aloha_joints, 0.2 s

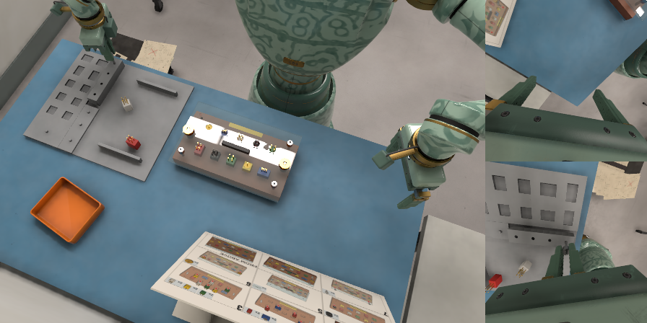R joints 79 105 -79 127 116 -94 124, 315 -471 894, 0 -1 -100, -96 -29 0, 12. L joints 94 57 -69 110 140 -133 32, 473 285 987, 0 0 -100, -94 -34 0, 110. Torso joints 257. Base. Camera 811 73 1671, -37 -13 -92, -31 95 -1
[1.632, 0.997, -1.203, 1.928, 2.451, -2.324, 0.556, 1.00, 1.386, 1.834, -1.378, 2.216, 2.027, -1.644, 2.168, 0.11, 0.257, 0.000, 0.000, 0.000]

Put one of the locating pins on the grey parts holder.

[1.632, 0.997, -1.203, 1.928, 2.451, -2.324, 0.556, 1.00, 1.374, 1.829, -1.402, 2.214, 1.990, -1.604, 2.156, 0.00, 0.257, 0.000, 0.000, 0.000]
